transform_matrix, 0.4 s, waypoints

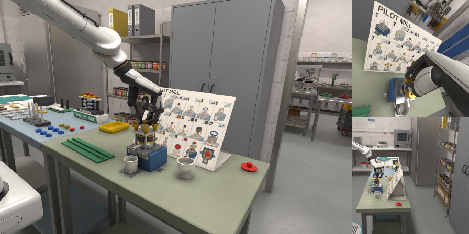R 544 -118 167, 0 1 -100, 86 -51 0, 12, tips 19 50 175, 35 82 177, 7 85 178, -14 58 86, -30 57 78. Base. Camera 3 -631 371, 80 55 -25, 57 -82 5
matrix: 0.505 0.863 0.000 0.544 0.863 -0.505 0.006 -0.118 0.005 -0.003 -1.000 0.167; gripper: 0.012; thumb: 0.019 0.050 0.175; index: 0.035 0.082 0.177; middle: 0.007 0.085 0.178; ring: -0.014 0.058 0.086; little: -0.030 0.057 0.078
base: 0.000 0.000 0.000

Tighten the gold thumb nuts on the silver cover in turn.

matrix: 0.742 0.671 -0.002 0.546 0.671 -0.742 0.001 -0.117 -0.001 -0.003 -1.000 0.167; gripper: 0.001; thumb: 0.027 0.085 0.161; index: 0.030 0.065 0.171; middle: 0.008 0.066 0.169; ring: -0.015 0.059 0.080; little: -0.030 0.059 0.072
